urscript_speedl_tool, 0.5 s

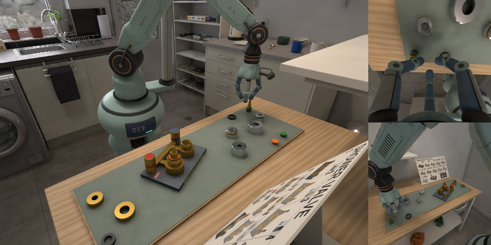R 254 371 821, -1 100 0, -98 -1 -20, 27, tips 0 -21 146, 18 10 147, -19 11 147. Base. Camera 469, -1 51 86, 100 2 0

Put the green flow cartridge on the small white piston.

speedl(in_tool([-0.056, -0.071, 0.011, 0.00, 0.00, -0.03]), a=5)
rq_move(207)
set_thumb([0.000, 0.000, 0.000])
set_index([0.000, 0.000, 0.000])
set_middle([0.000, 0.000, 0.000])
set_base([0.000, 0.000, 0.000])
